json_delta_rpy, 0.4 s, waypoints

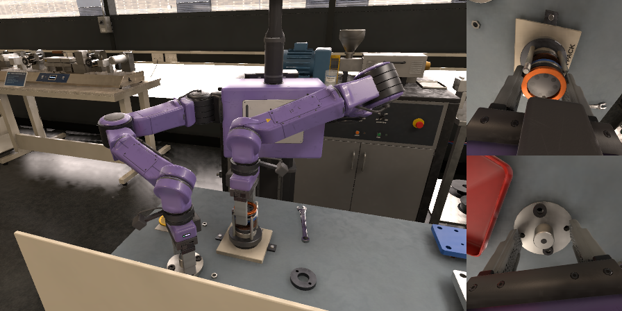R 513 -229 26, 0 0 -100, -86 -51 0, 72. L 419 -82 102, -1 0 -100, -97 25 1, 59. Base. Camera 1064 -57 557, -91 -7 -41, -7 100 -2

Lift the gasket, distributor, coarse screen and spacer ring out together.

{"right": {"position": {"x": 0.0, "y": -0.1, "z": 18.1}, "rotation": {"roll": 0.0, "pitch": 0.0, "yaw": -0.2}}, "left": {"position": {"x": -0.1, "y": 0.6, "z": 42.5}, "rotation": {"roll": 0.0, "pitch": -0.1, "yaw": 0.0}, "grip": 0.52}}
